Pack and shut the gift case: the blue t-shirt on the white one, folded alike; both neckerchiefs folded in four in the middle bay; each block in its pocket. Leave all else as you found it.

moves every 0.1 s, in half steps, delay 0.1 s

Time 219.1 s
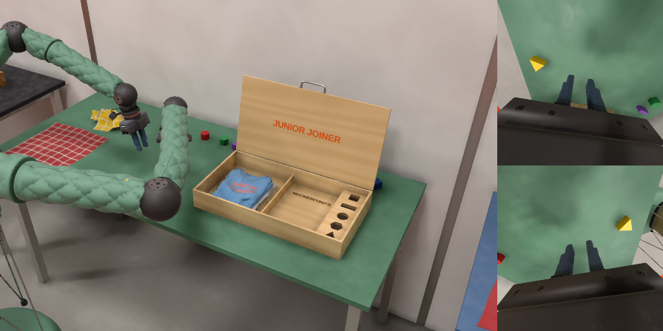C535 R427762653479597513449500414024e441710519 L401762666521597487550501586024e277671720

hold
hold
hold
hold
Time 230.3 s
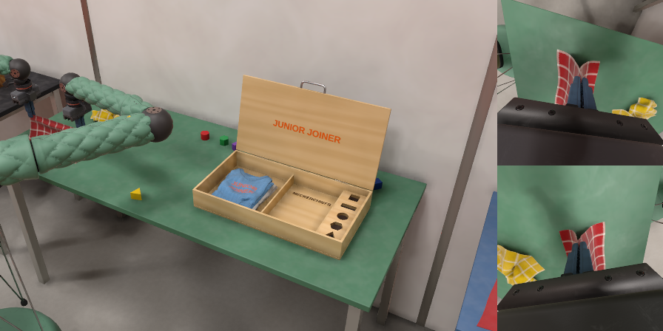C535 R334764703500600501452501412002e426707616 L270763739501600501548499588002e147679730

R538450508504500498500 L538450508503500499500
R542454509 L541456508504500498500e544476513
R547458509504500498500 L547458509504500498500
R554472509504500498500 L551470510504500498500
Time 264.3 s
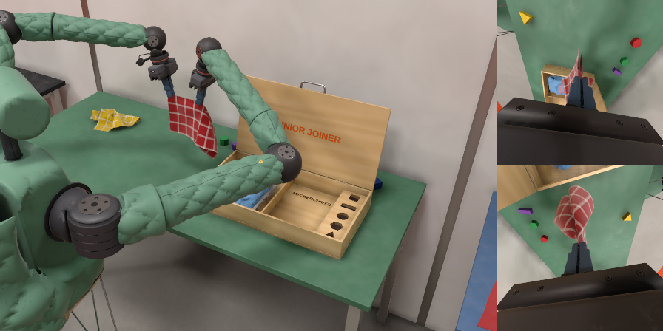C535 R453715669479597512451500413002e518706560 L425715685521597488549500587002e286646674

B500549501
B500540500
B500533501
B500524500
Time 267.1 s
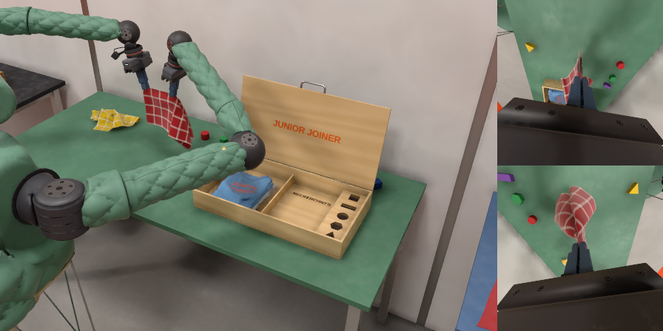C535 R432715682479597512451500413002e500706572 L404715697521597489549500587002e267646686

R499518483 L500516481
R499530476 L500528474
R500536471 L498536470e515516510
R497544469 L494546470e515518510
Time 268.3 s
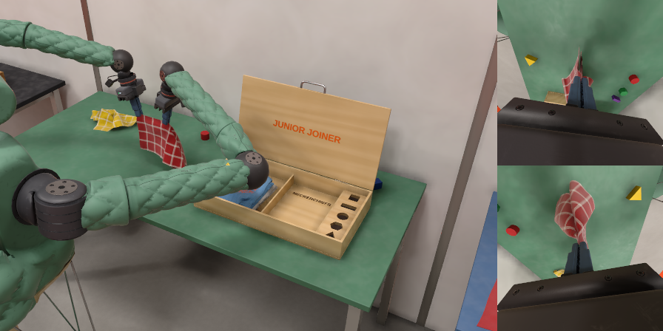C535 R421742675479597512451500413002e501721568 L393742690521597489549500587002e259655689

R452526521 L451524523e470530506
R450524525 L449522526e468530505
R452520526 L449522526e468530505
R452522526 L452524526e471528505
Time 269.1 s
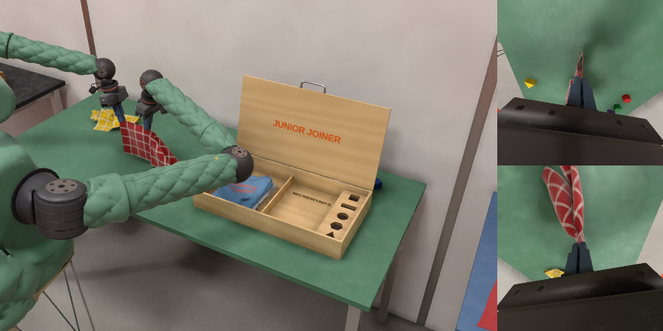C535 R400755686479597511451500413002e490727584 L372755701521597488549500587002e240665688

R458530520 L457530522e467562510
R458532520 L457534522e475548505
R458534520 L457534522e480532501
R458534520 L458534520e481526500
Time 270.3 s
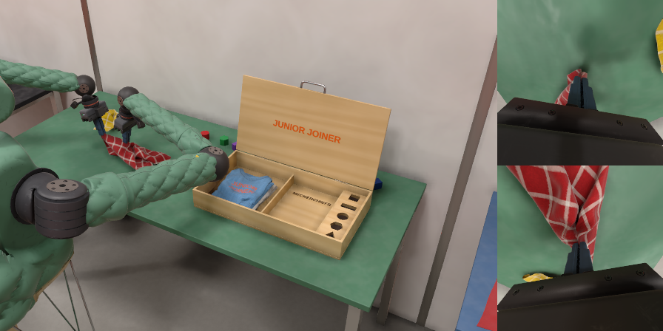C535 R374779701479597511451500413002e470739602 L346779716521597488549500587002e219687685

R487514506 L486514507
R493504500 L493506503
hold
hold
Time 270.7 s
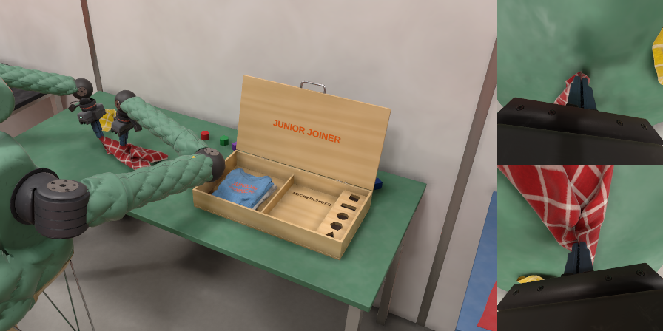C535 R372781702479597512451500413002e468740603 L344781718521597489549500587002e218689685

R501496498
R501498498500500500534
hold
hold
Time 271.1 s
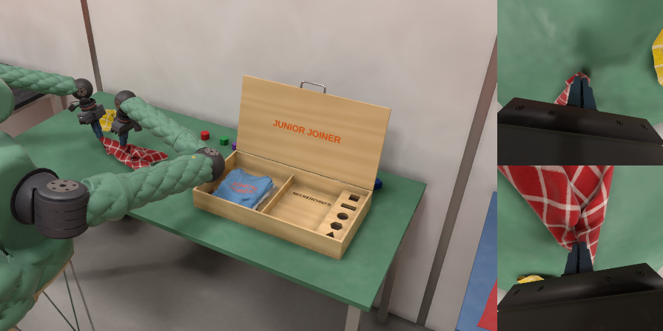C535 R372781702479597512451500413023e468741603 L344781718521597489549500587002e218689685

hold
hold
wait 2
R503482495
R507468493e499486504
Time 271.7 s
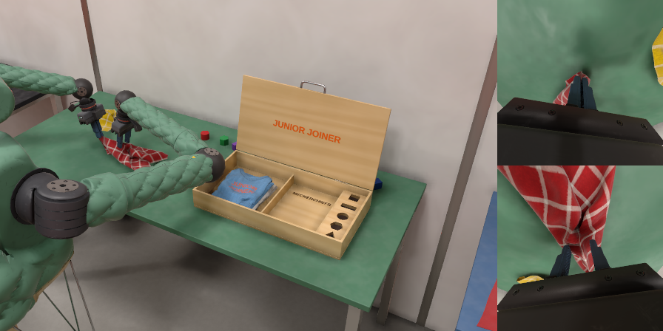C535 R372781702479597512451500413036e469740603 L344781718521597489549500587002e218689685

R517454489e508480498
R527452482498500499500e512478496
R542456473496500492500e515472496
R555462467491500484500e519462493
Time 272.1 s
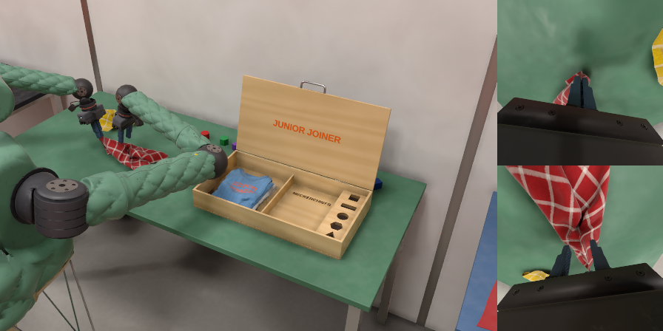C535 R377772700480597511451500413036e473734601 L344781718521597489549500587002e218689685

R561468462491500482500
R564474461491500484500
R567476460493500488500
R564478461493500488500
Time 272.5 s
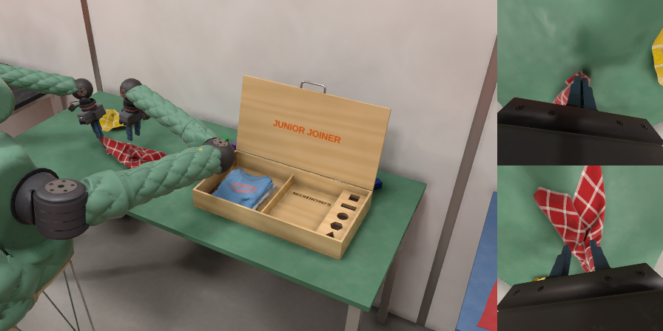C535 R392766691493600504451500413036e480727596 L344781718521597489549500587002e218689685

R558480464495500489500
R550484468496500492500
R537488477496500495500
R528490483496500495500e505488496
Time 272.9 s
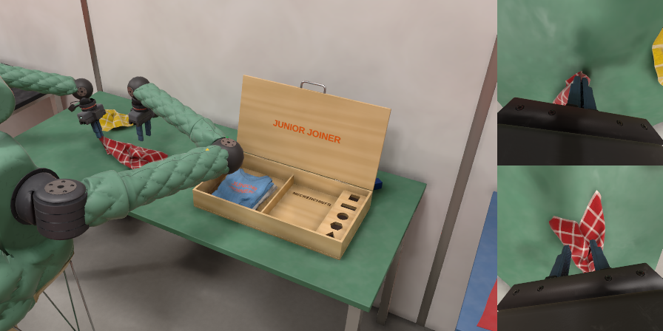C535 R402763685498600501451500413036e486723590 L344781718521597489549500587002e218689684

hold
R503494495
hold
hold
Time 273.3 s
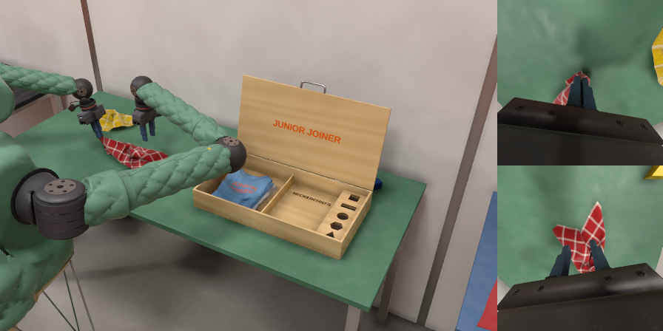C535 R404762684500600500451500413036e487722589 L344781718521597489549500587002e218689685

L499510497
L499524497
L498532499
L500530500
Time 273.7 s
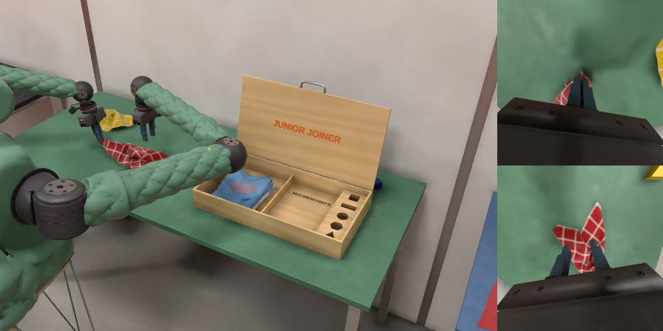C535 R404762684500600500451500413036e487722589 L344787718521597488549500587002e219691685

L499516497
hold
L499496497
Le514498507
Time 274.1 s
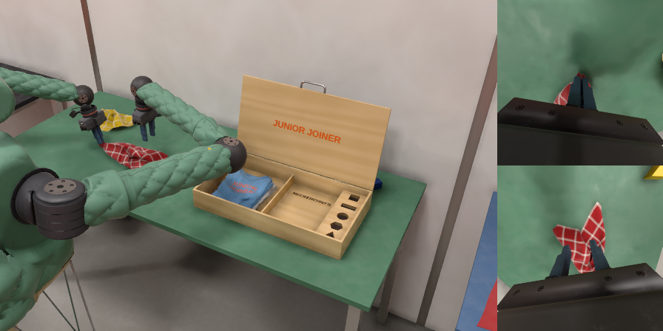C535 R404762684500600500451500413036e487722589 L344789718521597489549500587002e219692685

hold
hold
L501496498500500500528
hold
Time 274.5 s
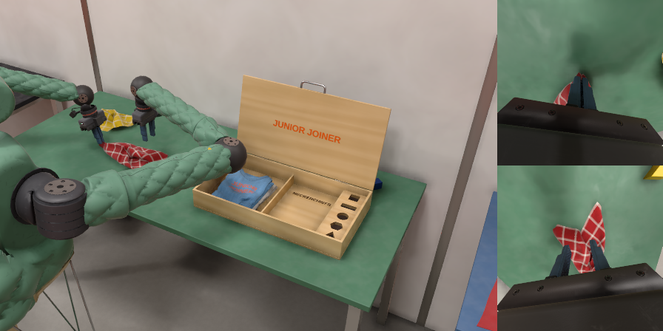C535 R404762684500600500451500413036e487722589 L344789718521597489549500587008e219691686

hold
hold
hold
hold
R502498489502506501494 L499482497500502500500
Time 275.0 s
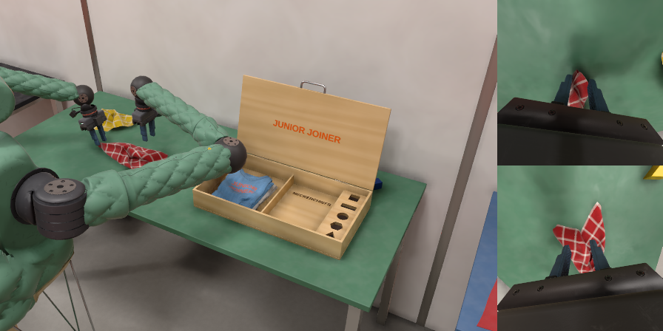C535 R404762684500600500451500413036e487722589 L344789718521597489549500587030e219691686

R502500479502512504500 L501466498500504500500
R501502469504518505500 L503452499500506500500
R502504465504522505500 L504444501500510500500e514484504
R500508464504524505500 L507446504500514500500
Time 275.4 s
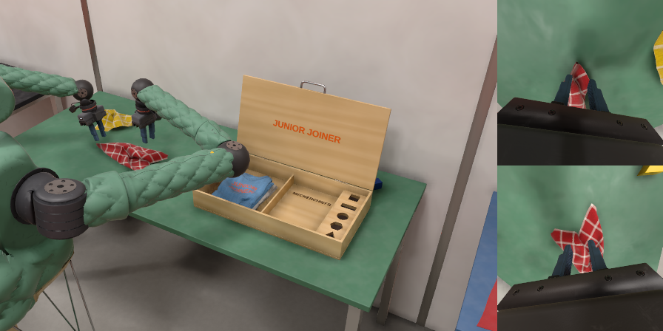C535 R404764678497600503439500421030e490724584 L345779719521597487554500584030e219688685

R500510467506524506500 L507454507500518500500
R501508477504520505500 L512470508502524501500
R501504484502516504500 L517480507502528501500
R499504487502512501500 L524486507502530501500
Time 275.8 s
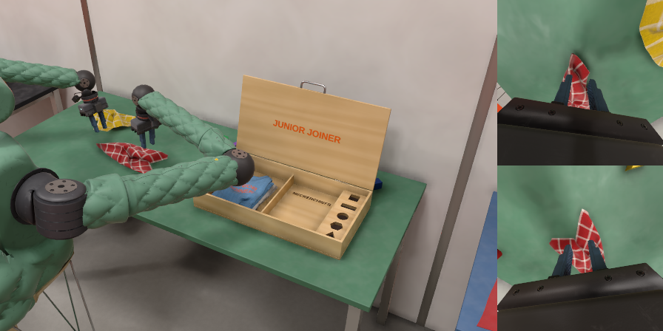C535 R404766674494600506428500430030e493728579 L347773721518597484569499573030e222687686

R499504487502512501500 L532484509502532501500e558494524
R502504487502512501500 L539484509502532501500e563492525
R502504487502512501500 L545484508502532501500e569496526
R500504486502512501500 L547486509502532501500e572500526
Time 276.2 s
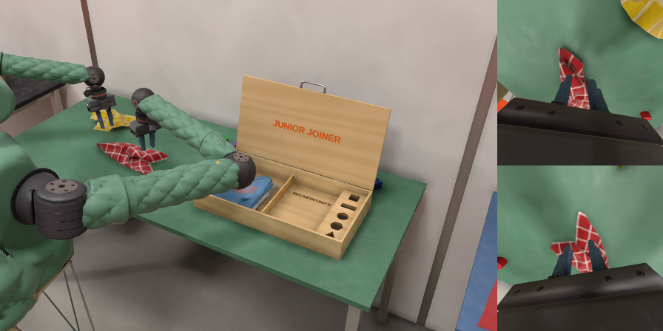C535 R404767671494600508422501437030e494729577 L356770723513597481584499554030e232684690

R499506487503512502500 L549486509500532500500e574502525
R501506488503512502500 L553488506500532500500e576504524
R501504488502512501500 L554486505502532501500e577502522
R499506487501512503500 L552488501502532501500e578504520
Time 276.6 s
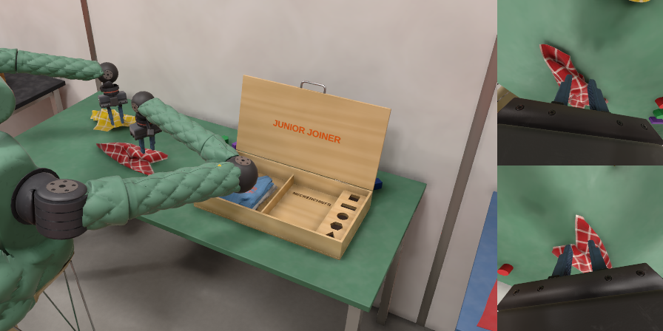C535 R404769670494599510418501443030e495731575 L366769725508597479594500535030e245684694

R498506489502512501500 L552490498503532499500e573504517
R499506490502512501500 L548492493503532499500
R500504493503512502500 L544492488502532501500
R502504494503510502500 L538494482502532501500
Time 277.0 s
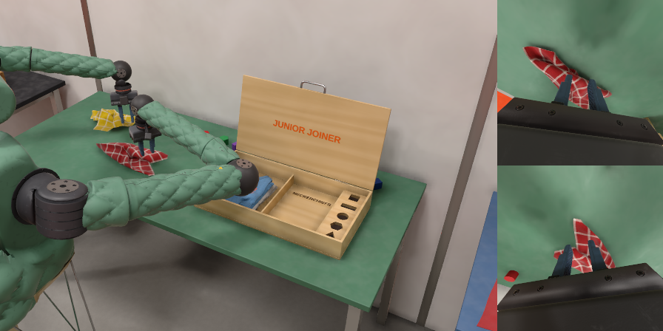C535 R404771668494599512413500451030e496733573 L376768724503598479599500512030e257683697

R502504494502508501500 L538496479503532499500
R499504494502508501500 L535498475503530499500e555506508
R499504494502508501500 L535500473500530500500e558504507
R500502493500508500500 L539502470500532500500e558510507
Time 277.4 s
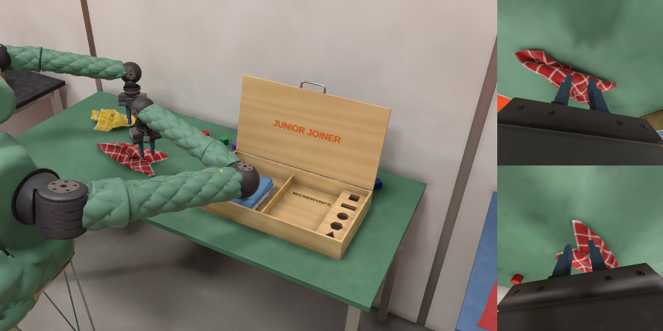C535 R404772667494599514410500456030e496734572 L384768720498598480599500488030e266683698

R502502494500508500500 L539504470501532498500e558514507
R501504496502506501500 L540504469503532499500e559514505
R501504496502506501500 L541504470503530499500e560512504
R499504494502508501500 L544506467501532498500e563512503
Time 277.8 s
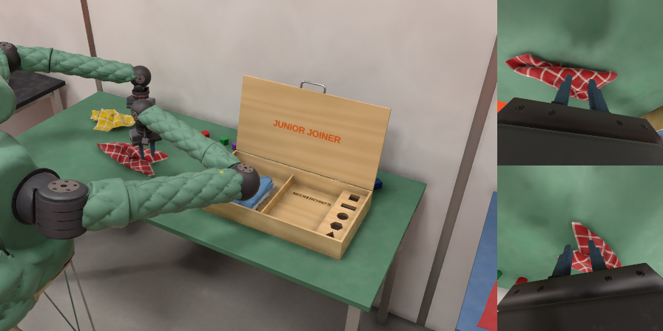C535 R404774667494599514408500462030e497735572 L394770713493598482593499462030e276683699

R499504494502508501500 L544506467501532498500
R499502497503506499500 L546508463503532499500
R499502497501506498500 L547510462502532501500
R499502497500508500500 L545512460500532500500e566516498
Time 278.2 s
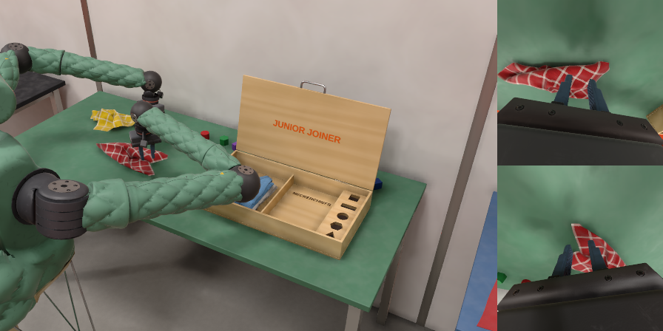C535 R404775666495599516406500467030e497736571 L404772706489598485581500441030e286685699

R499502497502508501500 L545514460501530498500e564514497
R499502497502506501500 L540512464501526498500e560516496
R499500497502504501500 L535510465501524498500
R499500497500504500500 L528508473501520498500
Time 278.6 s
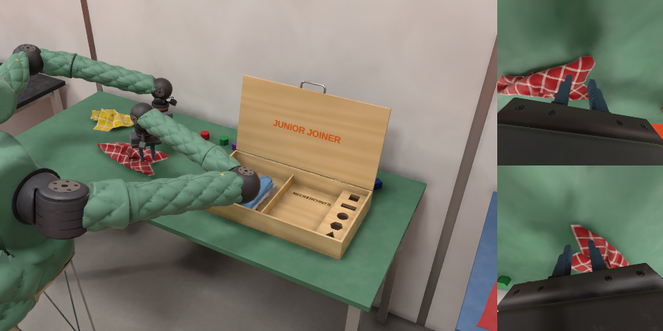C535 R404776666495598517404500471030e497737571 L412775699488598488569500428030e296686698

R498498499500504500500 L518504481500514500500
L508500488
R498498499
L498498499
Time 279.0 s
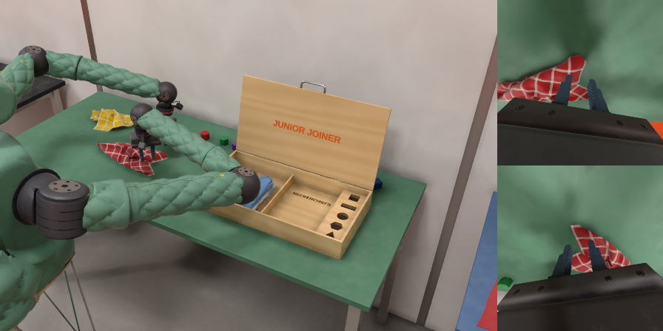C535 R404776666495598517404500473030e497738571 L414776697487598488564500423030e300687698

hold
hold
hold
R498498499 L498496499
R496498499 L497496501
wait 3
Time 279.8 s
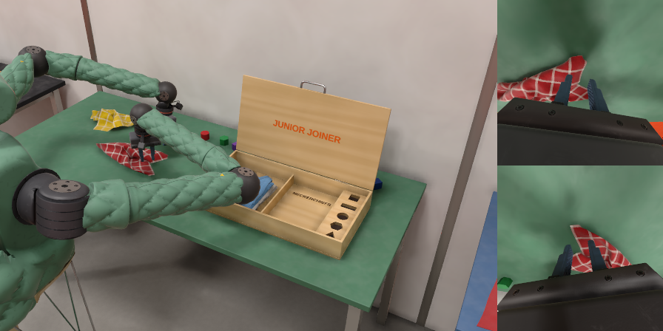C535 R404776666495599517404500472030e496738571 L414776697487598488564499423030e299687698

R500506500500498500497 L498506499500500500497
R499516502500496500497 L498516499500502500500
R498530503500494500500e494516501 L498530499
R498538503501492498500e496516499 L498538499503504499500
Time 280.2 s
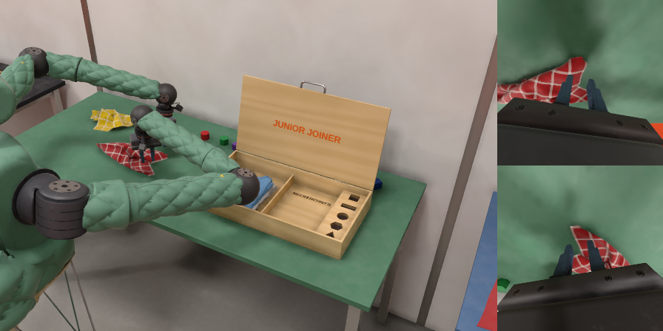C535 R404780667495599516405500470027e496739571 L414780697487598488564499423027e300689698

R499542502501490498500e495524497 L498542499
R498544499500490500500e495524497 L498544499500504500500
R500544500 L498544499
R500542500 L498540499e517530499
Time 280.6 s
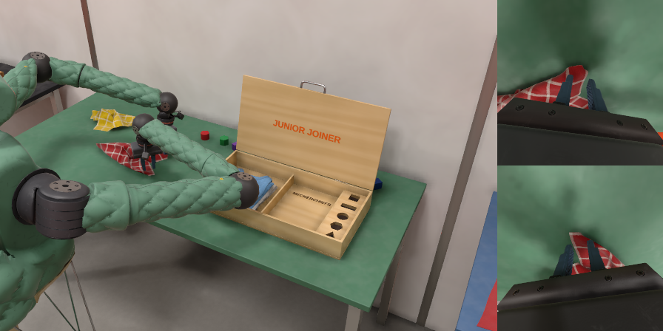C535 R404790668494599516407500464027e496743570 L414790698486598489562500421027e301694699

R497532498 L499530497e520526499
R497518498 L499518497e516518498
Le513516499
hold
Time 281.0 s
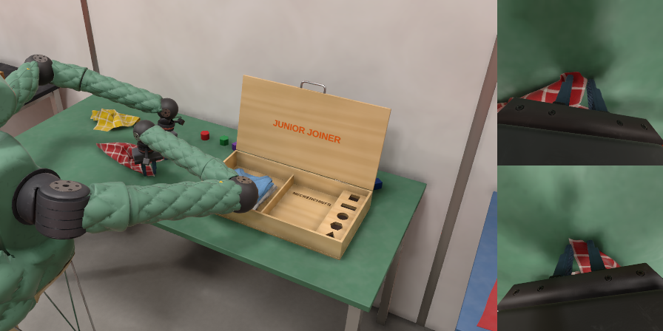C535 R404794668494598516407501464027e495745569 L414794698487599489562500421027e302696699

R500504500
hold
R498504499500500500497 L498506499500500500497
L498506499500500500496
hold
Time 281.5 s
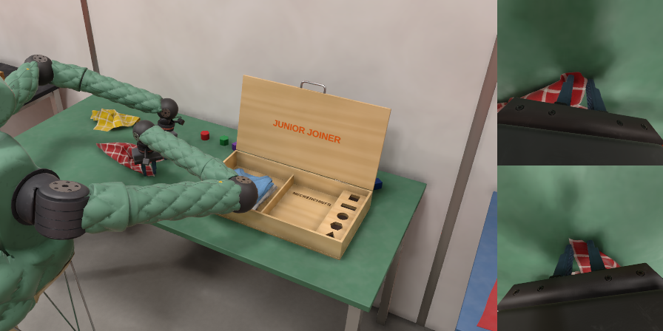C535 R404794668495598517407501464024e495745569 L414794698486599490562501421023e303696699

R498504499499500502497 L499504497498500499497
hold
R498504499501500503497 L499504497498500499497
hold
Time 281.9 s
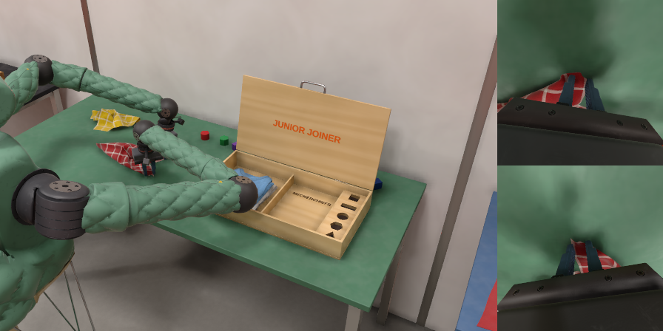C535 R404794668494598517407500464018e495745569 L414794698487599490562500421018e302696699

R499504497500500500497 L498506496499500502497
hold
R498504499499500502497 L498506496498500499497
hold
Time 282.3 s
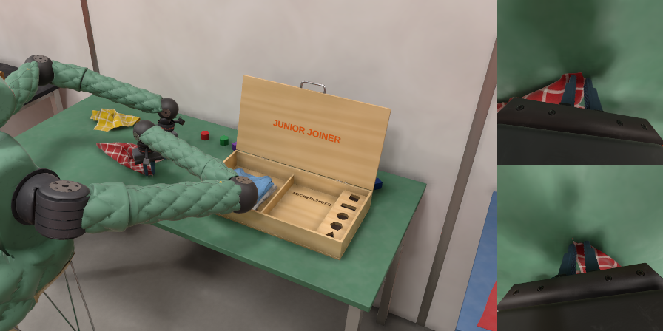C535 R404794668494598517407500464013e495745569 L414794698487599489562500421014e302696699

R497504498500500500497 L497506498500500500497
hold
R497504498499500502497 L499506497499500502497
hold
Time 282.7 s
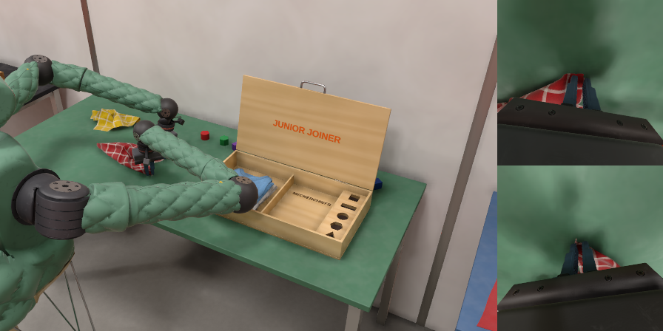C535 R404794668494598517407500464004e495745569 L414794698486599490562500421008e303696699

R499504497 L498506496500500500497
hold
hold
hold
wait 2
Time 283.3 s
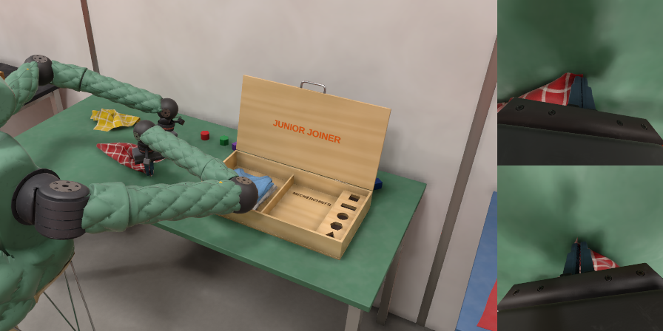C535 R404794668494598516407500464004e495746569 L414794698487599490562500421000e302696699

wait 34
L497498498
L497490498
L497476501
L497462501
L497456501e501488498
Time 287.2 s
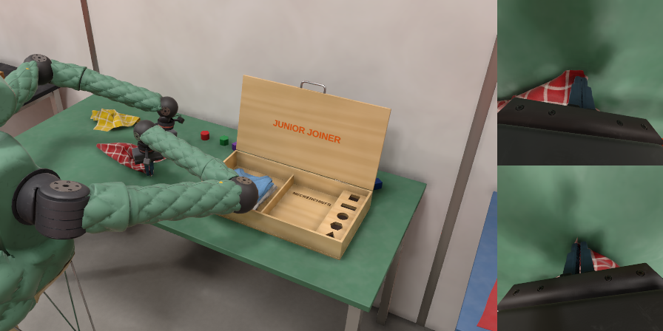C535 R404794668493598516407500464004e495745569 L414790698487599490562500421000e301694699

L497460501e504488498
L497470501e508496498
L497480501e513502499
hold
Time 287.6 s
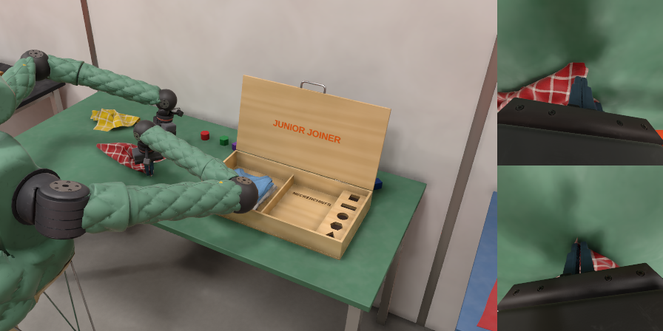C535 R404794668494598516407500464004e495745569 L413784699486599490562500421000e300690698

hold
L499498497
hold
L498498499500500500538
L498498499
hold
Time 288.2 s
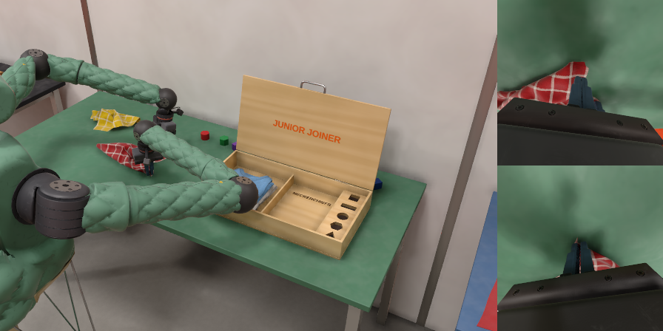C535 R404794668494598516407500464004e495745569 L413784699486598489562500421007e300690698

hold
hold
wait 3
L496504499501498498503
L491512499501494498500
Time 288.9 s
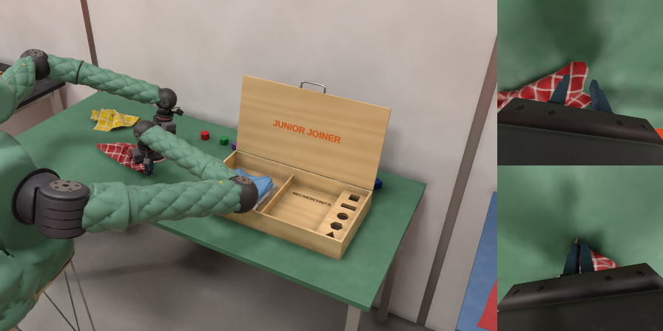C535 R404794668494598516407500464004e495745569 L413784699487599490562500422038e300690699

L487522501502490497500
L487530501503488495500
L490534501502492497500
L496536499501496498500e512526501
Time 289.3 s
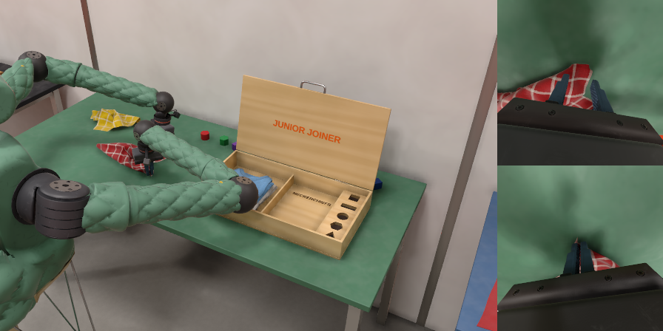C535 R404794668494598516407500464004e495745569 L411790699490599490567500426041e297694699

L498528499
L499516497
L499506497500500500497
hold
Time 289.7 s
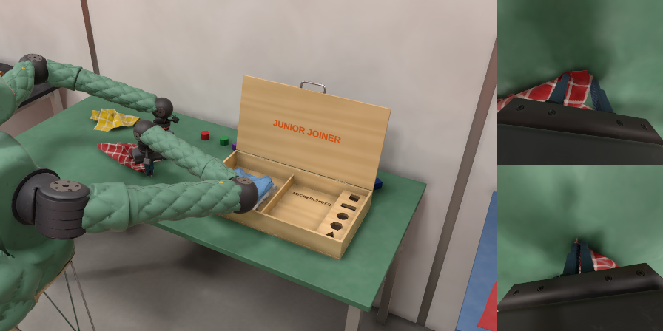C535 R404794668494598516407500464004e495745569 L411794699490599491568500427041e297695699

hold
hold
hold
L499506497500500500497
L499506497500500500496
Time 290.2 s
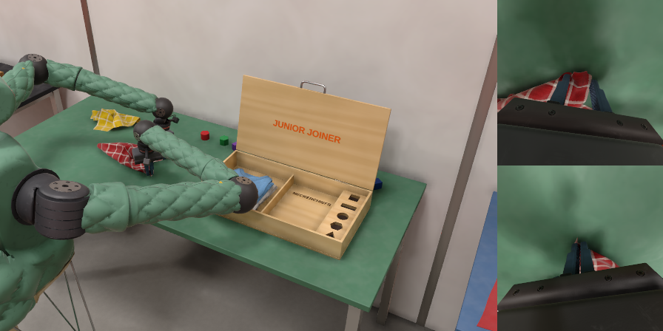C535 R404794668494598516407500464004e495746569 L411794699490599491568500427035e298695699

hold
L498506496497500501497
hold
L498506496498500499497
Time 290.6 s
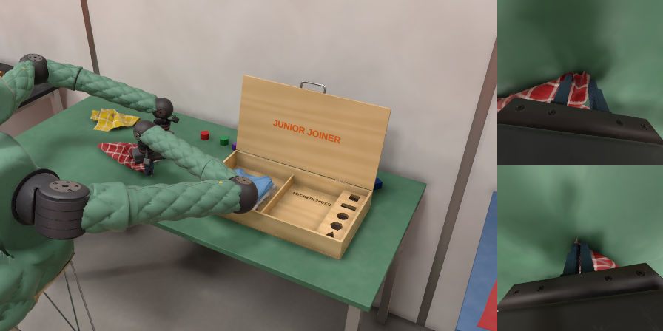C535 R404794668494598516407500464004e495746569 L411794699490599491568501427031e298695699

hold
L498506496498500499497
hold
L499506494497500501497
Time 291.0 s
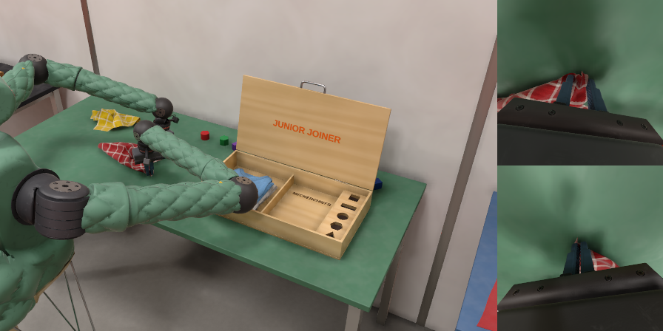C535 R404794668494598516407500464004e495746569 L411794699490599491568500427026e297695699

hold
L499506497500500500497
hold
L498506496498500499497
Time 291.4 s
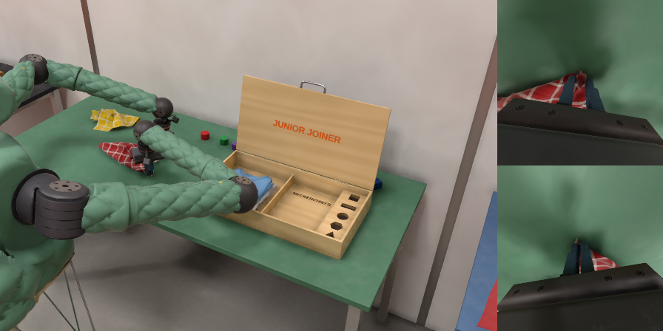C535 R404794668494598516407500464004e495746569 L411794699490599491568501427020e298695699

hold
L498506496497500501497
hold
L499506494500500500497
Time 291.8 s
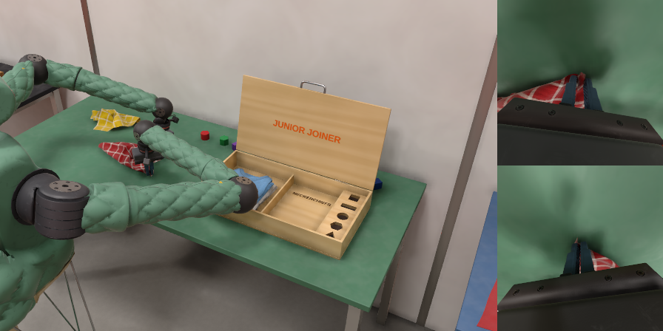C535 R404794668494598516407500464004e495746569 L411794699490599491568500427015e297696699

hold
L499506497500500500497
hold
L498506496497500501497
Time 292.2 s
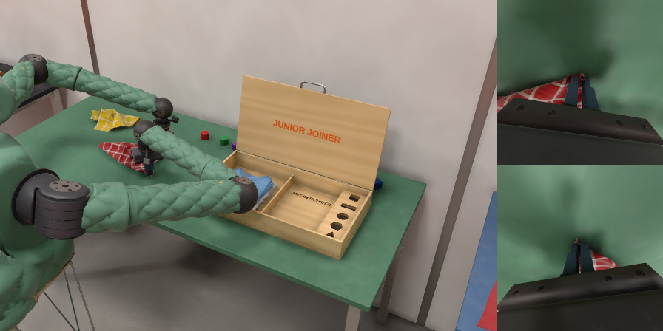C535 R404794668494598516407500464004e495746569 L411794699490599491568500427009e297695699

hold
hold
hold
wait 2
R499492497498500499497 L498494496500498500497
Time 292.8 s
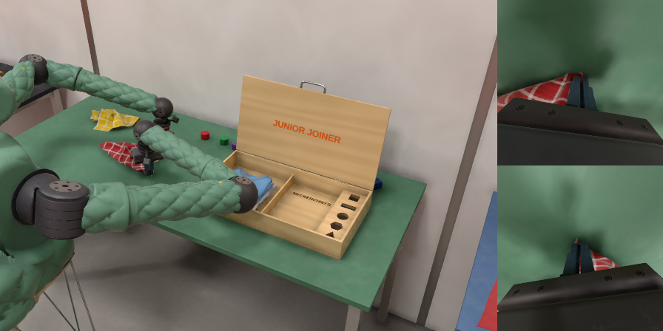C535 R404794668494598516407500464004e495746569 L411794699490599491569500427003e297696699

R499478497 L497478498500494500500
R501458498498498499500 L496458499500492500500e501484498
R502440497498496499500 L496440499500490500507
R501432496498496499500 L494430498500490500500
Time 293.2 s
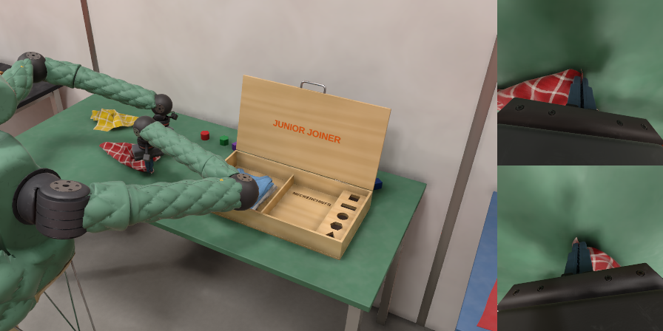C535 R404785668494599515407500462001e496741570 L410785699491599490573500432002e295691699

R503434495497498498507 L493432500500490500500
R504436498497496498500 L493438503500486500500e499478497
R506446499497492501500 L495444504500480500500
R508452498498490499500 L492452504502474501500
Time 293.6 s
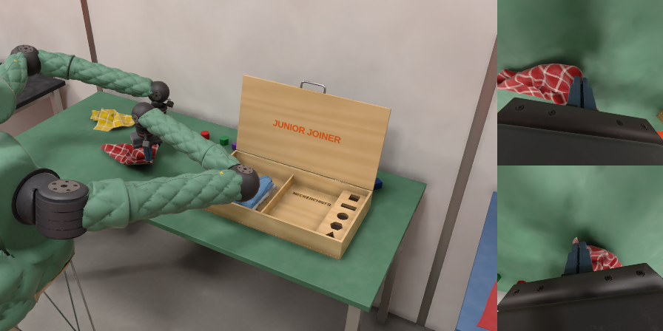C535 R405774667494599513409500459002e496735572 L409774700492599489579500439002e291684699

R511456498498490499500 L487456506502470501500
R513456499498488499500 L483456508503468499500
R516456501497488498500 L481454511503468499500e485482497
R519454500497488498500e503472502 L478452514503468499500e483480496
